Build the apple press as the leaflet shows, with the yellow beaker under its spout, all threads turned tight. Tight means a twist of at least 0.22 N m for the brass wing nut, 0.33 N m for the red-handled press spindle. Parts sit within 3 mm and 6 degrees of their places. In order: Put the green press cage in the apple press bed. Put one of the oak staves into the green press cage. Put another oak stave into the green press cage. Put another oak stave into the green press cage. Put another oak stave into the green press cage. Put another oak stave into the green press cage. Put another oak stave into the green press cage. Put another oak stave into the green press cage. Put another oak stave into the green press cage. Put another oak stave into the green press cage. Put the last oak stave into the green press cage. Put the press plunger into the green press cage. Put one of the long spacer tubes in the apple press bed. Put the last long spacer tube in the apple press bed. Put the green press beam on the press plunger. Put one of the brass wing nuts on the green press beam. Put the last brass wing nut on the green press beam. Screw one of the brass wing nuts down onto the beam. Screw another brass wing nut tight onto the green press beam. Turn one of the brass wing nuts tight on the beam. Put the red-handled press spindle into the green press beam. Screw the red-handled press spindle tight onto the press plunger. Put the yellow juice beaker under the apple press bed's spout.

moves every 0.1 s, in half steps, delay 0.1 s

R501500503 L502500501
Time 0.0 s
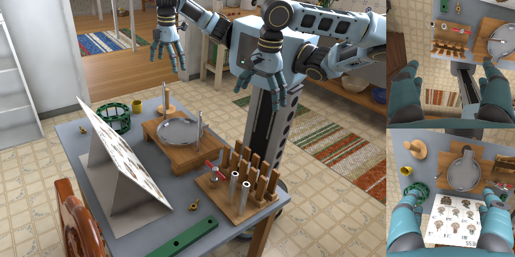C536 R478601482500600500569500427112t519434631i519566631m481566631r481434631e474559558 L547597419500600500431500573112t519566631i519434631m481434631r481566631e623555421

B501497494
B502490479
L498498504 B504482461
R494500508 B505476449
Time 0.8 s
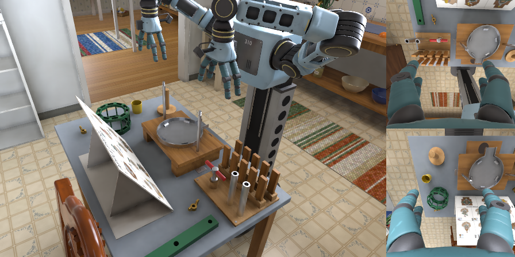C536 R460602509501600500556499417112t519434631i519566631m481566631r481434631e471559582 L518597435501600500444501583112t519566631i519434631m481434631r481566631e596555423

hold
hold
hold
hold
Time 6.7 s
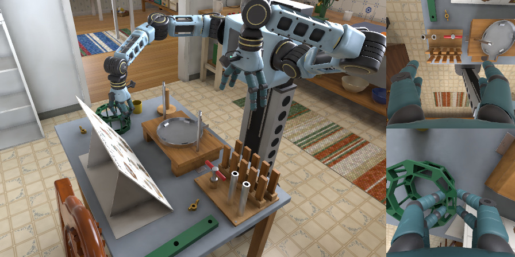C536 R428667496500600499585499447014t518485630i519516630m481516631r481485630e463592562 L535597420500600500444500583112t519566631i519434631m481434631r481566631e609564420

R549376476502490501500
R563354465501488503500
R576352458501486503500i500466479m500466479r500536477
R583356449501484503500
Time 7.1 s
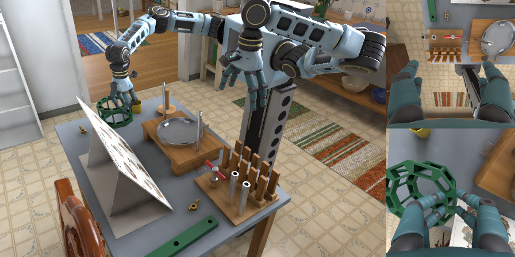C536 R433652492500600499587499450014t517485630i519515630m481515630r481484631e463584562 L535596420500600500444500583112t519566631i519434631m481434631r481566631e609564420

R595382435504480502500
R609416417504476502500
R622456406503472504500
R631488401501470503500
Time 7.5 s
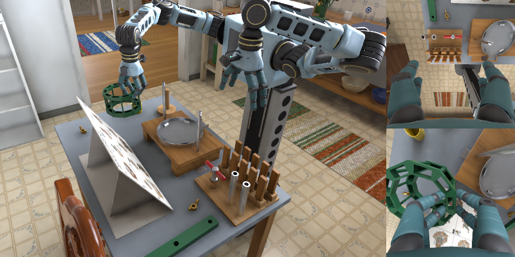C536 R447633483500600500591500459014t517485630i519515630m481515630r481484631e467575557 L535596420500600500444500583112t519566631i519434631m481434631r481566631e609564420

R639508408501470503500
R648520420501470503500
R657524442501470503500
R663524464498470504500
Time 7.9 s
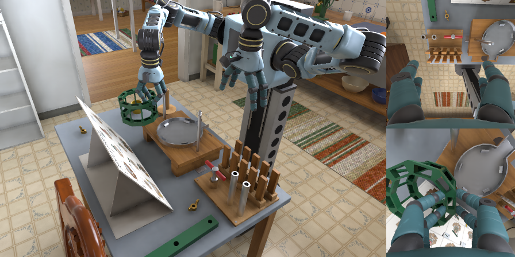C536 R467633468498600501596502474014t517485630i519515630m481515630r481484631e473574545 L535597420500600500444500583112t519566631i519434631m481434631r481566631e609564420

R664522493498470504500
R659520520499472502500
R636522533499478502500
R600528532500484500500
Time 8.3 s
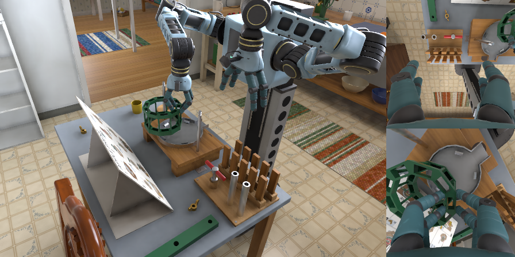C536 R492637465496600500599504489014t517485630i519515630m481515630r481484631e477573539 L536597420500600500444500583112t519566631i519434631m481434631r481566631e609564420

R562526523
R531518514t502523488i499466479m499466479r499536476
R513508509
hold
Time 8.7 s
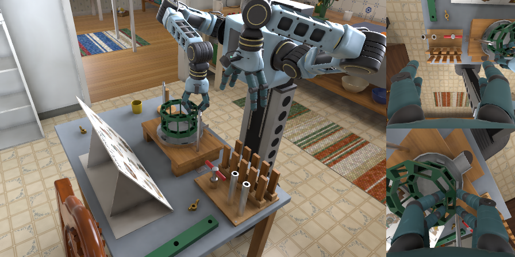C536 R505641468497600500600503496014t517485630i519515630m481515630r481484631e478572538 L536597420500600500444500583112t519566631i519434631m481434631r481566631e609564420

R502498505501500503500
hold
hold
Ri499466479m499466479r499536476
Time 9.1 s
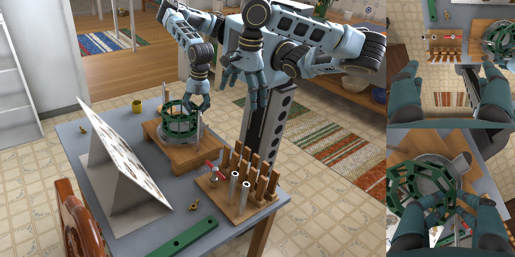C536 R505642469496600500600504496014t518485630i519515630m481515630r481484631e478572538 L535597420500600500444500583112t519566631i519434631m481434631r481566631e609564420

Ri499466479m499466479r499536476
Ri499466479m499466479r499536476
Ri499466479m499466479r499536476
Ri499466479m499466479r499536476
Ri499466479m499466479r499536476
R501500503498500504500i499466479m499466479r499536476
R504508502499500506500i499466479m499466479r499536476
R504516500i499466479m499466479r499536476
R504518500i499466479m499466479r499536476e506500492
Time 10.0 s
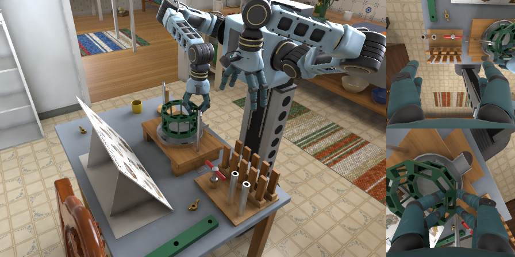C536 R505642469495600500600505496014t518485630i519515630m481515630r481484631e478572538 L535597420500600500444500583112t519566631i519434631m481434631r481566631e609564420

R504516502i498466480m499466479r499536476e505500494
R501514503i498466479m498466479r499536475
R500512504i498466479m498466479r499536475
R501512503i498466479m498466479r498536475
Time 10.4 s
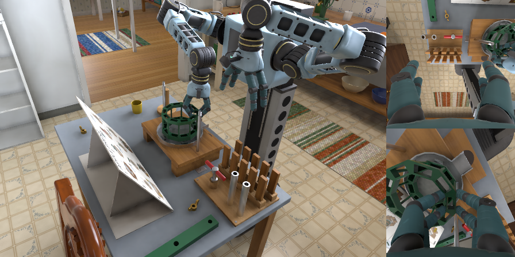C536 R505645469494600500600506496014t518485630i519515630m481515630r481484631e479573537 L536597420500600500444500583112t519566631i519434631m481434631r481566631e609564420

R501512503i498466479m498466479r498537475
R501512503i498466479m498466479r498537475
R501510503i498466479m498466479r498537475
Ri498466479m498466479r498537475
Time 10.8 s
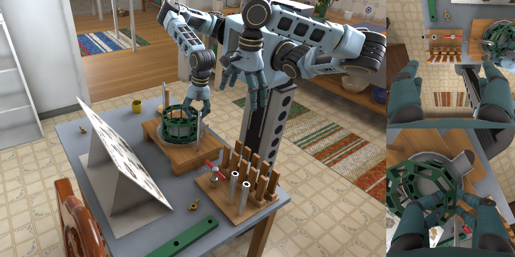C536 R505648468494600500600506496014t518485630i519515630m481515630r481484631e479573537 L535597420500600500444500583112t519566631i519434631m481434631r481566631e609564420

Ri498466479m498466479r498537475
R501500503499500502500i498467479m498466479r498537475
Ri498467479m498466479r498537475
Ri498467479m498466479r498537475
Ri498467479m498466479r498537475
R503500504500500500500t501513495i499480491m499480491r499523489 Lt500489500i500511500m500511500r500489500
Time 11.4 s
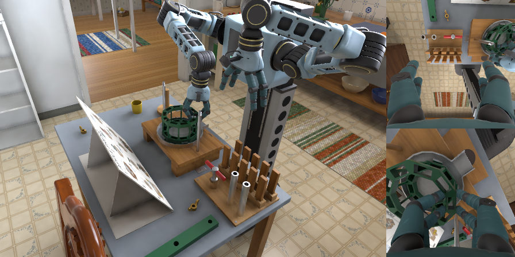C536 R505648468494600500600506496014t518485630i519515630m481515630r481484631e478574536 L535597420500600500444500583112t519566631i519434631m481434631r481566631e609564420

Rt500501499i500498499m500498499r500502499 Lt500488500i500512500m500512500r500488500
Rt500498500i500502500m500502500r500498500 Lt500489500i500511500m500511500r500488500
Rt500497500i500504500m500504500r500496500 Lt500489499i500511499m500511499r500489499
Rt500493500i500508500m500508500r500493500 Lt500489500i500511500m500511500r500489500
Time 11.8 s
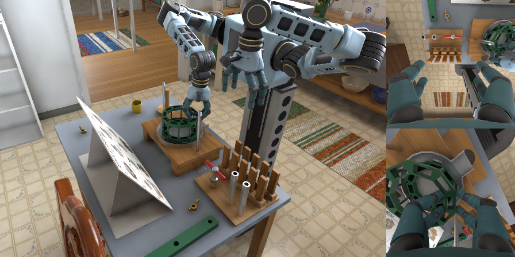C536 R505648469494600500600506496019t518482630i519517630m481517630r481481631e478574537 L536597420500600500444500583092t519554631i519445631m481445631r481554631e609564420

Rt501491501i500509501m500510501r500492500 Lt500488500i500511500m500511500r500489500
Ri500507501m500507501 Lt500488500i500512500m500512500r500488500
Rt501497501r500497500 Lt500488500i500511500m500511500r500488500
Rm500501500 Lt500488500i500511500m500511500r500488500
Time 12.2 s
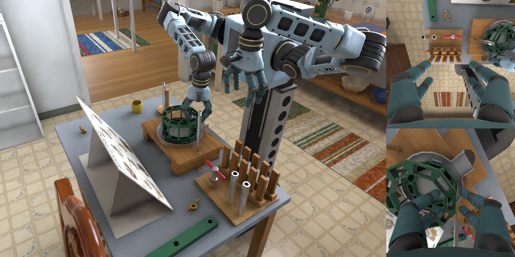C536 R505649469494600500600506496035t518474631i519525631m481525631r481474631e478574536 L536597420500600500444500583065t519539631i519458631m481458631r481542631e609564420

Lt500488500i500512500m500512500r500488500
Lt500488500i500512500m500512500r500488500
Lt500489500i500512500m500512500r500488500
Lt500495500i500512500m500512500r500489500
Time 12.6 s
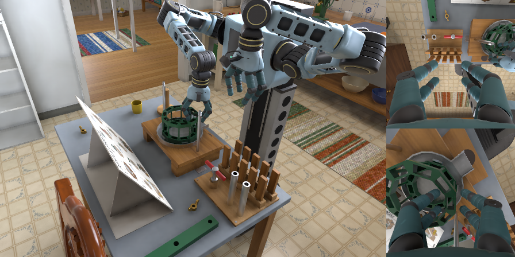C536 R505649469494600500600506496036t519474631i519526631m481526631r481474631e478574536 L536597420500600500444500583038t519525631i519471631m481471631r481528631e609564420

Lt500496500i500506500m500506500r500494500
Lt500499500r500498500
Lt500495499i500505498m500505498r500494498
Lt500499500i500501500m500501500r500499500
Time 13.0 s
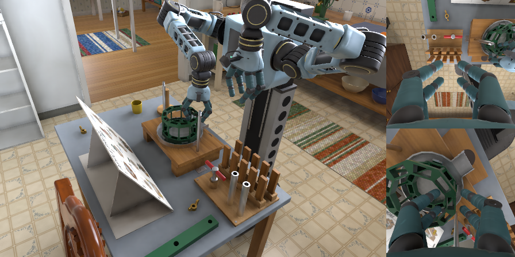C536 R505649469494600500600506496036t519474631i519526631m481526631r481474631e478574536 L536597420500600500444500583025t519520631i519479631m481479631r481521631e609564420

Li500502500m500502500r500499500
R499488502 L500510509500490500500
R501464503 L498536517500466500500e500518491
R487434511 L494568529500438500500e502526488
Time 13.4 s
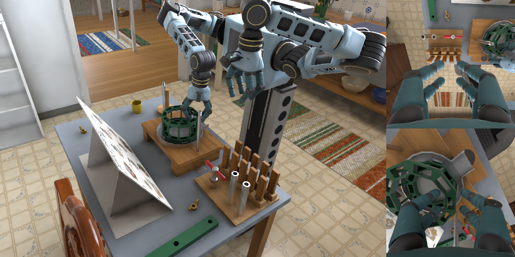C536 R505648469494600500600506496036t519474631i519526631m481526631r481474631e478574536 L535597420500600500443500582022t519519631i519481631m481481631r481519631e609564420

R464408531 L493598539500410500500
R437394551 L491616547500392500500e498538483
R416392569499500497500 L490628553500384500500
R402396580 L490632553500378500500
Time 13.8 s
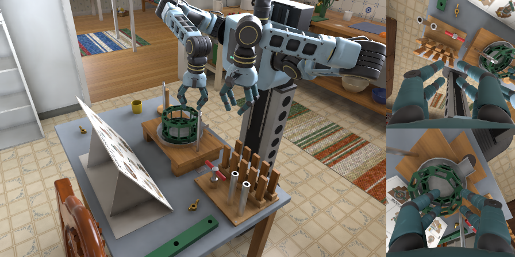C536 R500635473494600499600506496036t519474631i519526631m481526631r481474631e477569542 L534612425500600500412500548022t519519631i519481631m481481631r481519631e609568418

R394404587502500496500 L490632553499376502500e482538484
R387418592502500496500 L490632553499376502500e476542481
R381442598 L490632553499376502500e467542481
R374462603502500496500 L493628548502392501500
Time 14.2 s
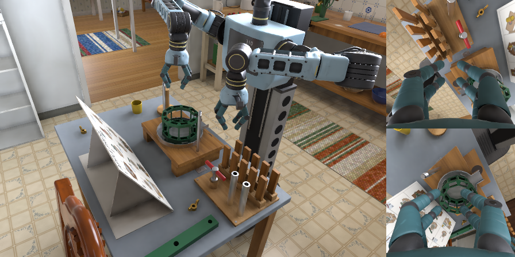C536 R483621485496600499600504496036t519474631i519526631m481526631r481474631e471565558 L532633433501600499401500485022t519519631i519481631m481481631r481519631e607574415

R370478606 L495620536502420501500e469538486
R367484607 L497606523502452501500e474534489
R367488607501500498500 L500588513e480528492
R370488606501502498500 L502564505e485522494
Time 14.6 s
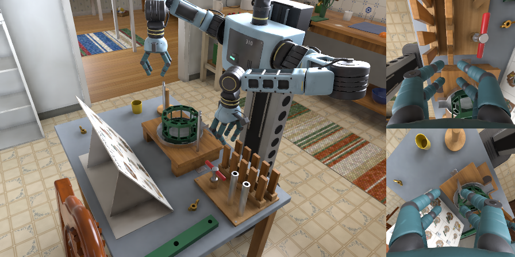C536 R463617500498600499600502496036t519474631i519526631m481526631r481474631e467567575 L531651438501600500416501446022t519519631i519481631m481481631r481519631e602579413

R374488603501502498500 L503538504
R387490595
R408494576503500499500
R435496554503500499500
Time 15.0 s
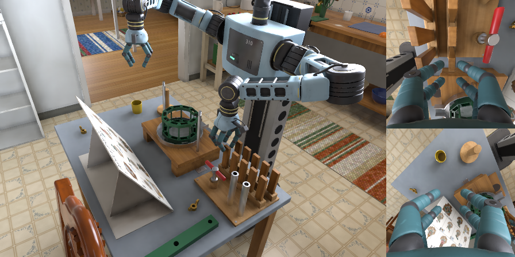C536 R444615515500600499600500496036t519474631i519526631m481526631r481474631e466570587 L531658439500600500417501444022t519519631i519481631m481481631r481519631e600582412

R463498532
hold
hold
hold
